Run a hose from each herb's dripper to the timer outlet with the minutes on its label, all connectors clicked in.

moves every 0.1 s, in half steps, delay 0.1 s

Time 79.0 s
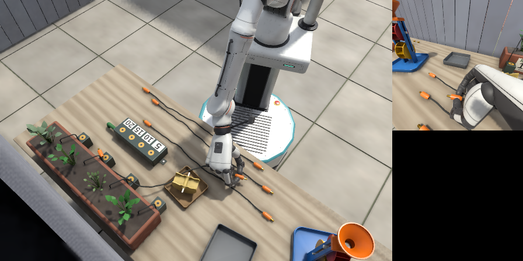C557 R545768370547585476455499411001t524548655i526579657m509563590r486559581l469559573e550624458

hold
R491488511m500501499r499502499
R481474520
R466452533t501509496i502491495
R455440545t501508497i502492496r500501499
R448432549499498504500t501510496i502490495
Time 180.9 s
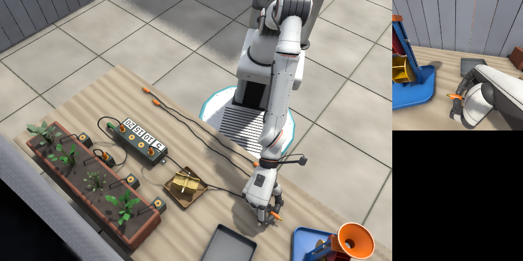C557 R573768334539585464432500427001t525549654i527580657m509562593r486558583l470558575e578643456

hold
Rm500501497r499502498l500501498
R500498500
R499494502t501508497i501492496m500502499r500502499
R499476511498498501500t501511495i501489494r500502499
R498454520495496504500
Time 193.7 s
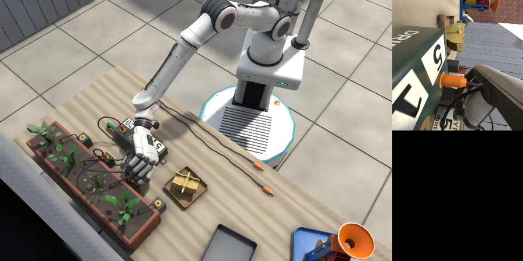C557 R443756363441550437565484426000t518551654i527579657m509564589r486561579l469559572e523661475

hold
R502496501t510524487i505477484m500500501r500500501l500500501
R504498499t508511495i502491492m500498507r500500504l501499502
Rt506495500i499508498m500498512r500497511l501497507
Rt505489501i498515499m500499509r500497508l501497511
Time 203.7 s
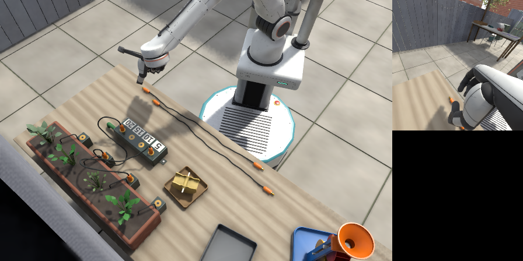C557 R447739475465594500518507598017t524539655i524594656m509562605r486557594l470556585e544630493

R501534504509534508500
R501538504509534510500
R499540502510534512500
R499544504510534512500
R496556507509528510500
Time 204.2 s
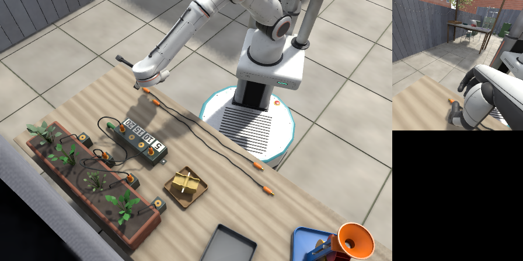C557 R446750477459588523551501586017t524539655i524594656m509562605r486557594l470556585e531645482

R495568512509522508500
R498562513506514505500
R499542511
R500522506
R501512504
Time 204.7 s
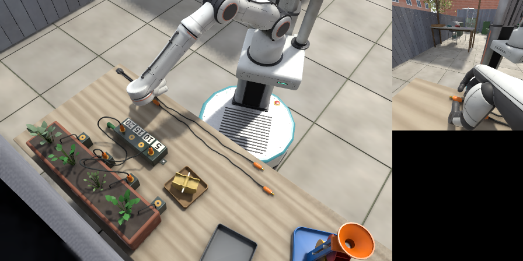C557 R445765480459585534564499577017t524539655i524594656m509562605r486557594l470556585e525655479

R501506504
hold
R502498501
hold
hold
R506502505
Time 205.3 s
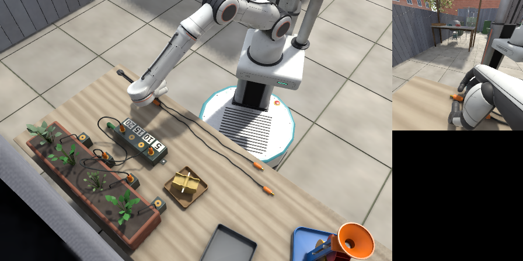C557 R445767481459585533563500578017t524539655i524594656m509562605r486557594l470556585e524656479

R510508512
R514512517
R514514519
R512514511
R506514505
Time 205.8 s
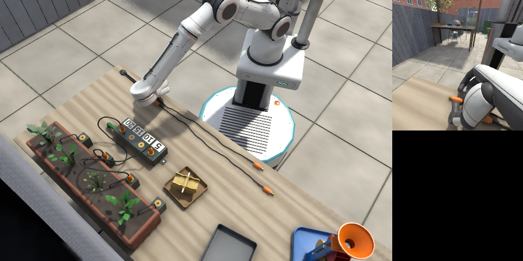C557 R447769484459585533563500578017t524539655i524594656m509562605r486557594l470556585e524655479

R503512503
R504510505
R507504508
R512500511
R516498518
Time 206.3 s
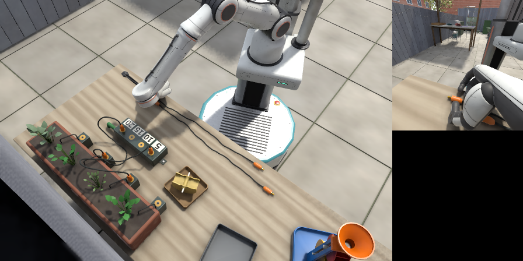C557 R449773485459585533563500578017t524539655i524594656m509562605r486557594l470556585e524655480

R519498521
R520498523
R520498523
R516498518
R512496513500500500500
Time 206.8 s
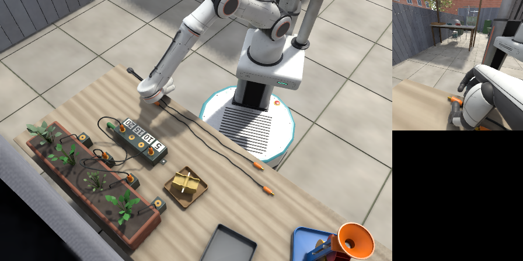C557 R453773491459585533563500578017t524539655i524594656m509562605r486557594l470556585e526651482

R509496508
hold
R502492499
R496486495
R493482490
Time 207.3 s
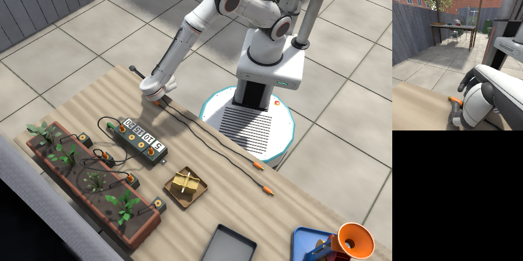C557 R454772492459585533563500578017t524539655i524594656m509562605r486557594l470556585e527649483

R490480486
R490482486
R493484490
R494488494
R496492493
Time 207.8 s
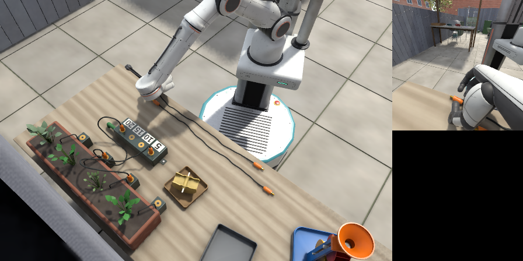C557 R452768489459585533563500578017t524539655i524594656m509562605r486557594l470556585e527650482

R499496496
hold
hold
hold
R502500501501504502500
R505504503500508500500
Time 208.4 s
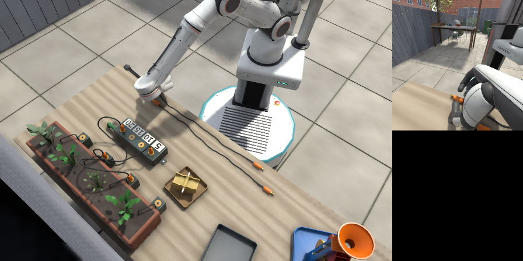C557 R451767488459585534564500577017t524539655i524594656m509562605r486557594l470556585e527650482

R505510503500512500500
R503510503500512500500
R504510501500512500500
R505508503500512500500
R505510503500512500500
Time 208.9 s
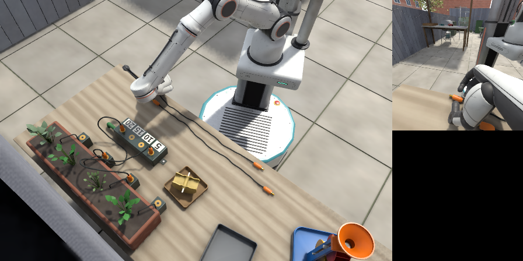C557 R452770489464585539572499569017t524539655i524594656m509562605r486557594l470556585e523655481

R505508503498510501500
R503510503
R501510502500502500500
R502508499
R502508499
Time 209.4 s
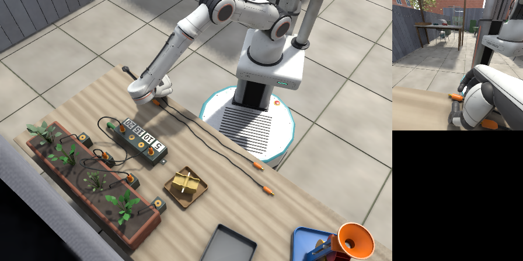C557 R452773489466585540576499565017t524539655i524594656m509562605r486557594l470556585e521658481

R502510501
R502510501
R502508501
R502498501
Rt498500501
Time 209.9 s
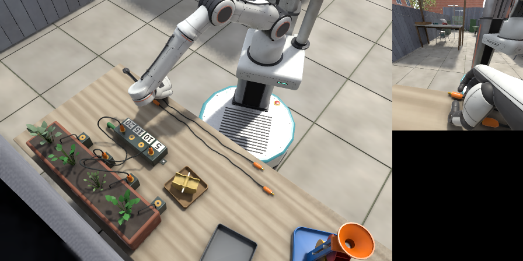C557 R452775489465585540575500566016t526540654i524594656m509562605r486557594l470556585e521659480

hold
Rt499500500
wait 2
Rt500504500i501496500
R502500501
Rt500504500i500496500
Ri499500500
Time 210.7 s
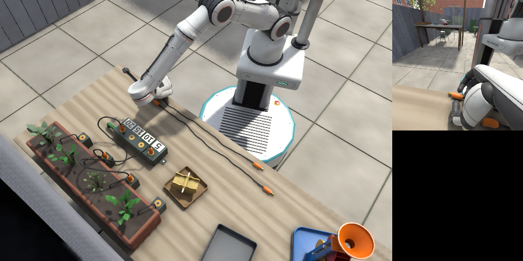C557 R452774489466585540576500566013t525542655i525592656m509562605r486557594l470556585e521658481

R501500502t499502500
R501502502t499502500i500501500
Rt499503500
hold
Rt499503500
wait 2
R502500501500500500500
R502496501
R502490501t500502499i501494498m500500499r500500498l501500498
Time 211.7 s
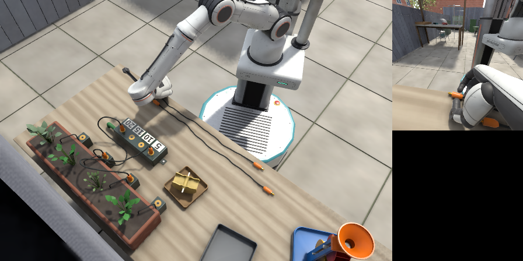C557 R452775489465585540575500566008t525547654i524592657m509562605r486557594l470556585e521658481

R502482501t501508496i502488495m500500496r500500496l501500496
R502476501t502513494i503484493m500500495r500500496
R502474501t499497502i499501502m500500502r500500502l500500502
R502476501t499497504i499501505l500500503
R501482502t499496504i499501505
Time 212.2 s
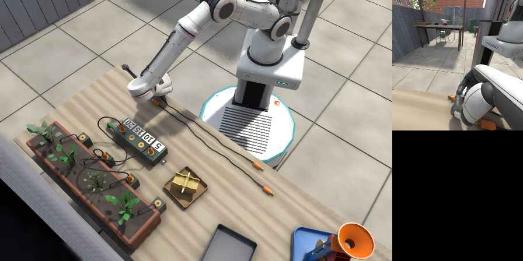C557 R452769489465585540575500566000t525551653i525584656m509562604r486557593l470556584e523655482

R501490502t499502501
Rt500505500i501495500
R502496501t500505500i501495500
Ri500495500
Rt500503500i500495500
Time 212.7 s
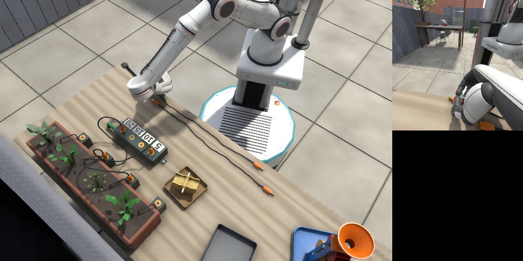C557 R452768489465585540575500566000t525556655i526578657m509562605r486557594l470556585e523655482

Rt500496500i499504500
Rt500490500i499510499
Rt500485500i498515499
Rt500487500i499513500
Ri499508500
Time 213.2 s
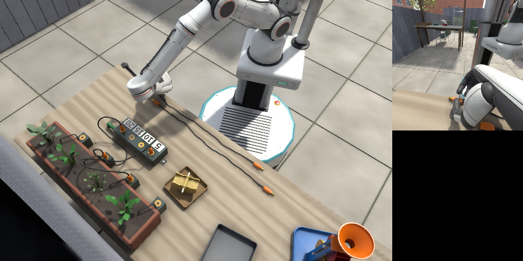C557 R452768489465585540575500566011t524543655i525590656m509562605r486557594l470556585e523655482

hold
hold
hold
R502500501
R505504503500496500500
R506510505500492500500
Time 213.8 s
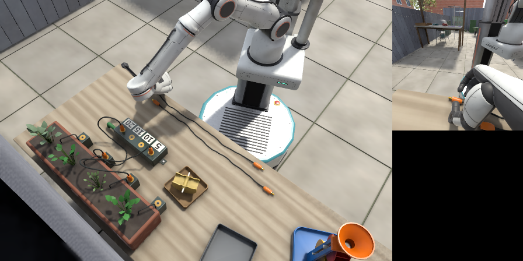C557 R452768489465585540575500566016t524540655i524594656m509562605r486557594l470556585e523655482

R505514503
R502518501
R502518501501498502500
R502516501
R501508498
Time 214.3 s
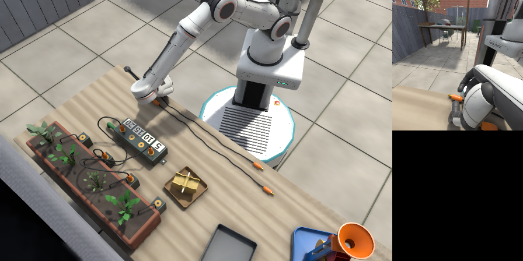C557 R453773489463584539573500569016t524540655i524594656m509562605r486557594l470556585e523656481

R496500493498498501500
R490496488498494501500
R487498485500494500500
R486498483500494500500
R487498485500494500500
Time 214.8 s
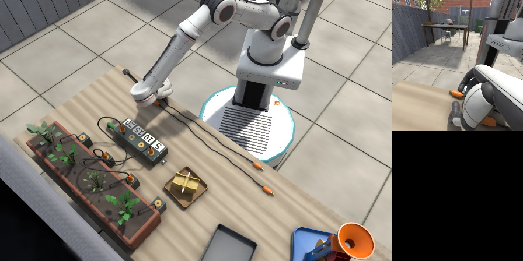C557 R450774486462585537570500571016t524540655i524594656m509562605r486557594l470556585e522657480

R493498490500494500500
R496498495
R502498501
R508498506
R506498506
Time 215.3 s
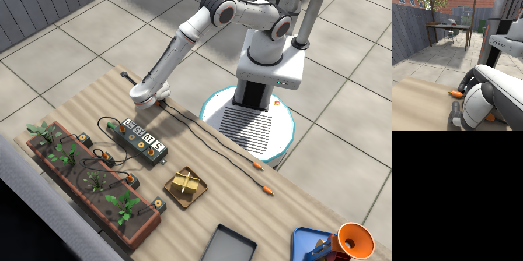C557 R449774485461585536568500574016t524540655i524594656m509562605r486557594l470556585e522658479

R503498503
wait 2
R502498501
R504500505
R502502508
R502506508
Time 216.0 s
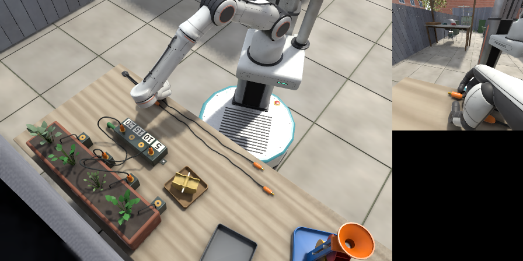C557 R449774486461585536568500574016t524540655i524594656m509562605r486557594l470556585e522658479

R503508503
R502498501
Rt499500500
hold
hold
hold
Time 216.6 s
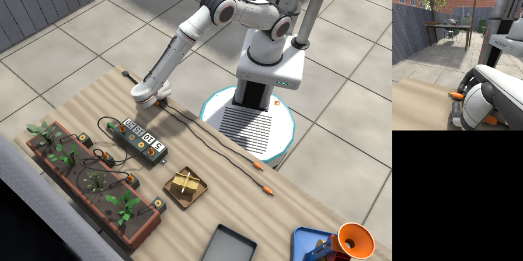C557 R449774486461585536568500574016t524540654i524593656m509562605r486557594l470556585e522658479

hold
Rt500501500i499500501
R502500501t500505500i500496500
hold
R502502499i500495500
Rt500502500i500496500
Ri501496501
R502502501t500502500i501496500
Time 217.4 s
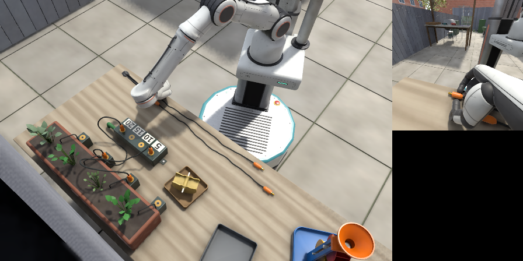C557 R449775486461585536568500574008t525545654i525588656m509562605r486557594l470556585e522658479

Rt500503500i501496500
Ri500496500
Rt499503501i500496501
Rt499503501i500496501
Rt499504500i499500500
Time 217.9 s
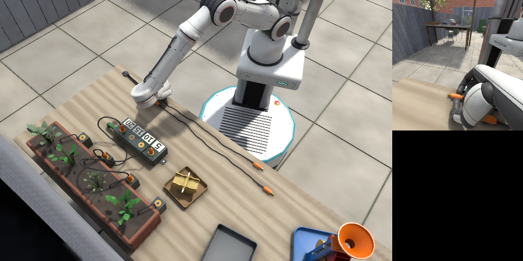C557 R449775486461585536568500574003t525548654i526583656m509562605r486557594l470556585e522658479

R502498501t500504497i501495497m500500498r500500498l500500499
R502492501t501510495i502490494m500500495r500500496l500500496
R501482502t501512494i502487493r500500496l501501496
R501474502t501507497i501492496m500500495r500500496l501501496
R502474501t500506498i501494498m500500495r500500496l501501496
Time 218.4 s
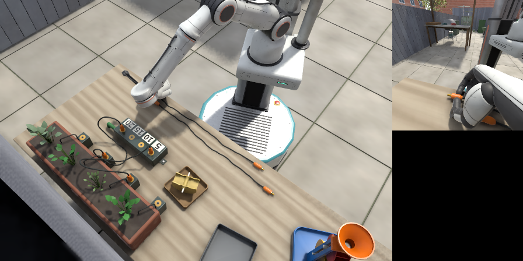C557 R449773486461585536568500574000t525550654i526580656m509562601r486557590l470556581e523657480

R502476501r500500496
R501482502t501506498m500500496r500501496l500501497
R501488502m500500496r500501496l500501497
hold
Rm500500496r500501496l500501497
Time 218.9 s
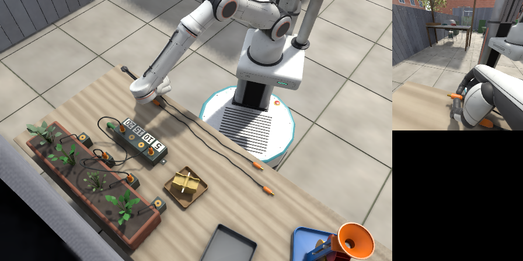C557 R449768486461585536568500574000t525550654i526581656m510562595r486558584l470558576e524654481

hold
Rm500501497r499501497l500501497
R502496499t501508497i502492496m500502498r499502499
R503482491496502499500t501511495i502489494r499502499
R507468483487504500500r500502499
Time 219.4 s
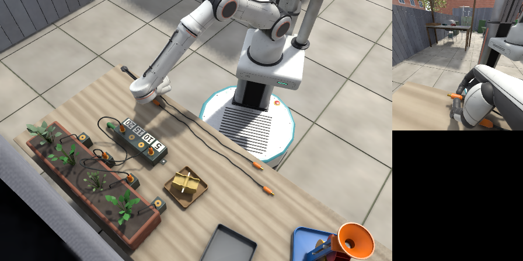C557 R449768486461585536568500573001t525550654i526580656m510563590r486559580l469559572e525653481

R509458481477508501500t501514494i502487493
R509456481469514501500t501512495i502488495
R507458483466516500500t502515494i503486493
R506460486466516498500t502514494i502487493
R506464486464516498500t502516492i503485491
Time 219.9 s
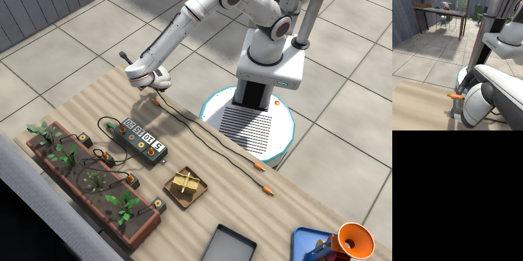C557 R451758480463591521574515565001t524550654i526580657m510564589r486561579l469559572e529644487

R506466486464516498500t503519491i504482490
R507468488464516498500t503521489i504480488
R507470489464518498500t504524487i505478486
R507470489466518498500t504526486i505476485
R507472488466516500500
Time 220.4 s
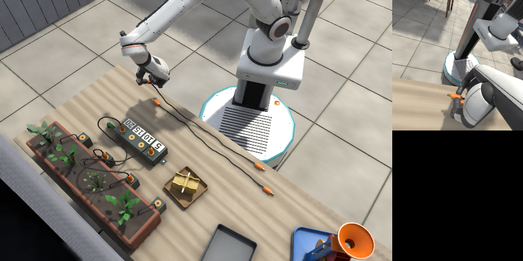C557 R453749474466594494585534541000t525550654i526579656m510564589r486561579l469559572e535634499

R506476486465516500500
R504476484465518500500
R504476484466518500500
R503480482466518500500
R502482480466518500500
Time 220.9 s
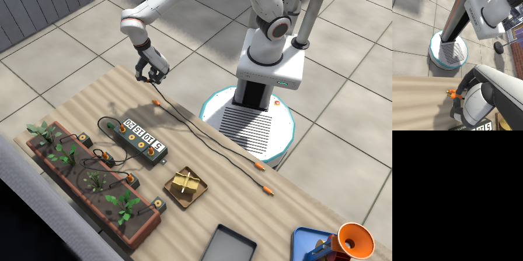C557 R453743468463589473589542517000t525551654i526579656m510564589r486561579l469559572e539630505

R502484480466520500500
R502484479466520500500
R499486477466520500500
R499488475466520500500
R500492473468522499500
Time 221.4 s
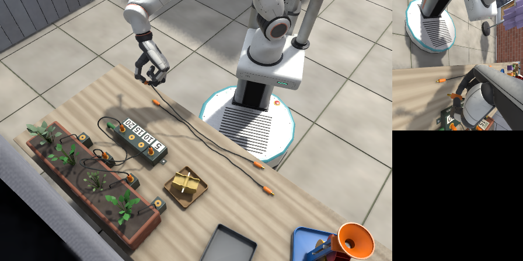C557 R452738461456578456590542486000t525551654i526579656m510564589r486561579l469559572e542627511

R499494471468524499500
R498494471468524499500
R497494470470524499500
R496496468473524500500
R496500466472526498500
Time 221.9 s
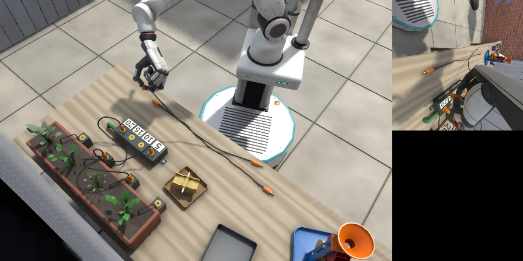C557 R450736453446565447583533455000t525551654i526579656m510564589r486561579l469559572e544626513

R495500464472526498500
R493500458472528498500
R492498454474530497500
R492498452477528499500
R490498449477530499500
